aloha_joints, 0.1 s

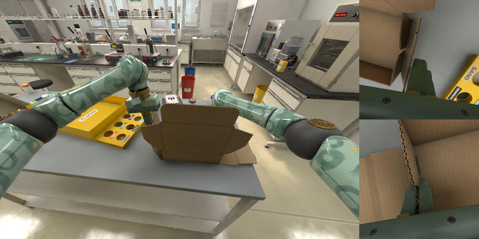R joints 94 11 -95 48 155 -131 -96, 540 -119 870, -49 0 -87, -3 100 2, 2. L joints 92 34 -67 89 142 -133 -73, 527 165 982, -13 -15 -98, -6 99 -14, 0. Torso joints 259. Base. Head 6 39. Camera 184 10 1304, 77 8 -63, 11 -99 0
[1.603, 0.593, -1.171, 1.547, 2.475, -2.319, -1.281, 0.00, 1.643, 0.186, -1.652, 0.834, 2.704, -2.291, -1.676, 0.02, 0.259, 0.000, 0.000, 0.000, 0.105, 0.680]

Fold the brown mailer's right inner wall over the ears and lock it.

[1.695, 0.482, -1.278, 1.484, 2.512, -2.371, -1.197, 0.00, 1.637, 0.166, -1.666, 0.803, 2.714, -2.312, -1.670, 0.00, 0.258, 0.000, 0.000, 0.000, 0.103, 0.680]
